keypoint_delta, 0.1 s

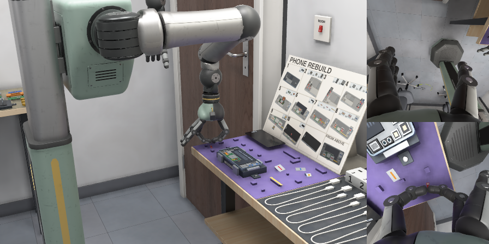R 71 613 1471, -2 99 -12, -100 -3 -7, 0, tips 0 -10 128, 23 100 132, 0 7 130, -23 99 132. L -112 377 1776, 0 100 0, 40 0 -92, 126, tips 0 76 145, 23 -74 147, 0 -74 147, -23 -74 147. Base. Camera 632, -2 34 94, 100 4 0

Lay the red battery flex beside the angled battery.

R500500500511500501489500499t500495500i500502497m500507500r500504497 L500500500500500500500500500 B500500500
